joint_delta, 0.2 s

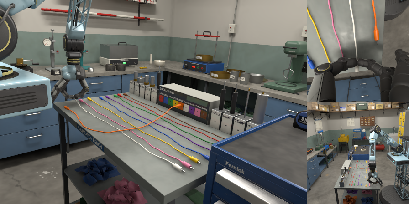R joints -11 48 33 113 -43 33 -85, 529 367 880, -3 1 -100, -93 36 3, 0, tips 0 -14 158, 30 110 168, 0 8 160, -30 110 168. Torso joints 575. Base. Camera -106 -686 1242, 74 61 -29, 65 -76 6

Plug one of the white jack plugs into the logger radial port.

R516500512493516512490500t500502499i500499501m500497498r500499501 B500500500
